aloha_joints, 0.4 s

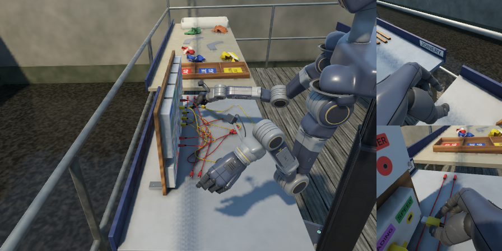R joints 18 45 -43 54 -16 -54 112, 736 -250 83, 61 21 -76, 37 -93 4, 5, tips 17 33 124, 16 60 126, 7 45 63, -10 43 56, -22 42 51. L joints 26 15 24 131 3 -92 41, 379 461 242, 61 -8 -79, -17 -98 -3, 15, tips 15 -26 124, 15 -68 126, 6 -44 74, -10 -40 66, -21 -39 59. Torso joints 614. Base. Camera 147 1010 809, 38 -76 -53, -90 -43 -3
[0.456, 0.258, 0.426, 2.281, 0.046, -1.612, 0.719, 0.15, 0.015, -0.026, 0.124, 0.015, -0.068, 0.126, 0.006, -0.044, 0.074, -0.010, -0.040, 0.066, -0.021, -0.039, 0.059, 0.307, 0.784, -0.748, 0.936, -0.272, -0.944, 1.962, 0.05, 0.017, 0.033, 0.124, 0.016, 0.060, 0.126, 0.007, 0.045, 0.063, -0.010, 0.043, 0.056, -0.022, 0.042, 0.051, 0.614, 0.000, 0.000, 0.000]

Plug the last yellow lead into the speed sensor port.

[0.457, 0.258, 0.426, 2.282, 0.047, -1.613, 0.719, 0.15, 0.015, -0.026, 0.124, 0.015, -0.068, 0.126, 0.006, -0.043, 0.074, -0.010, -0.040, 0.065, -0.021, -0.039, 0.059, 0.232, 0.865, -0.743, 0.782, -0.266, -0.888, 1.967, 0.00, 0.018, 0.044, 0.121, 0.017, 0.048, 0.122, 0.007, 0.045, 0.063, -0.010, 0.043, 0.056, -0.021, 0.041, 0.051, 0.614, 0.000, 0.000, 0.000]
